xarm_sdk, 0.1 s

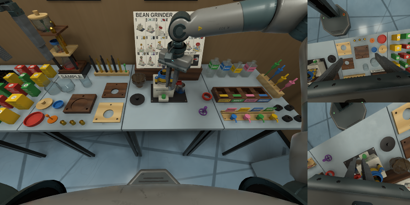R 544 -90 150, -1 0 -100, 58 81 0, 21. L 478 408 351, 0 0 -100, 0 100 0, 128. Base. Camera 130 0 545, 61 -1 -79, -1 -100 0
right.set_servo_cartesian([544.2, -90.1, 150.4, -179.9, -0.5, 144.3])
right.set_gripper_position(139)
left.set_servo_cartesian([478.4, 407.7, 351.2, -180.0, -0.1, -179.9])
left.set_gripper_position(850)
base.move(0.0, 0.0, 0.0)

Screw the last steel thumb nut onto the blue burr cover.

right.set_servo_cartesian([574.6, -64.3, 170.5, -180.0, -0.1, 176.8])
right.set_gripper_position(114)
left.set_servo_cartesian([478.6, 407.6, 351.4, -179.9, 0.0, -179.9])
base.move(-0.1, 0.1, 0.0)
